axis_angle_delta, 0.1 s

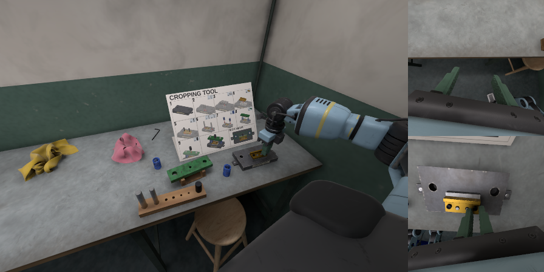R 449 -535 61, -1 0 -100, 8 -100 0, 13. L 461 330 146, 42 -20 -89, -44 -90 0, 68. Base. Head -32 39. Camera 176 -45 546, 66 -41 -63, -53 -85 0

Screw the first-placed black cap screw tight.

right position: 0.0 -0.2 0.0; rotation: 0.07 -0.04 1.00 6.5; gripper: 0.0
left position: 0.0 0.0 0.0
base: 0.0 0.0 0.0
